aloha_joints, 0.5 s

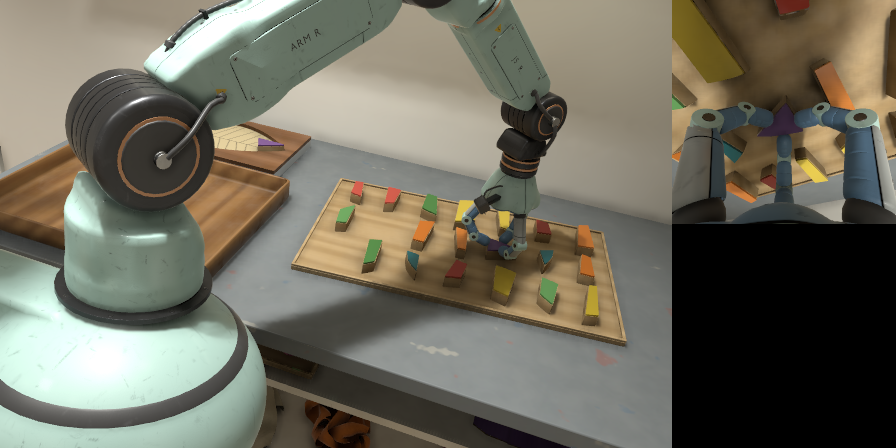R joints 36 51 78 6 45 -76, 464 -361 24, 0 0 -100, 82 57 0, 26, tips 0 -22 132, 18 11 131, -18 10 132. Torso joints 278. Base. Camera -524 -368 600, 82 25 -51, 35 -93 10
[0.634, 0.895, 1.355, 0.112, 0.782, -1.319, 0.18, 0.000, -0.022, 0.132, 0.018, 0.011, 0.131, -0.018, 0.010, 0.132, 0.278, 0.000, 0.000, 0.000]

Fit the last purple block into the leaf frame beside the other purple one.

[0.621, 0.830, 1.377, 0.105, 0.823, -1.289, 0.08, 0.000, -0.019, 0.131, 0.016, 0.009, 0.130, -0.015, 0.007, 0.131, 0.278, 0.000, 0.000, 0.000]
